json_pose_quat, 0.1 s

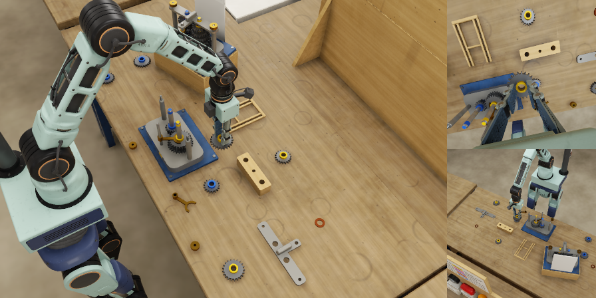R 508 -12 182, 0 0 -100, 4 -100 0, 26. Base. Camera 86 -751 1301, 29 50 -81, 87 -50 0
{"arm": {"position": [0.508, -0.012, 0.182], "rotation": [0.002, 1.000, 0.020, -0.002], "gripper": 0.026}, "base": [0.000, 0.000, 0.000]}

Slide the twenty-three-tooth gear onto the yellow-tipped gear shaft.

{"arm": {"position": [0.478, 0.032, 0.201], "rotation": [-0.001, 1.000, 0.024, -0.004], "gripper": 0.000}}
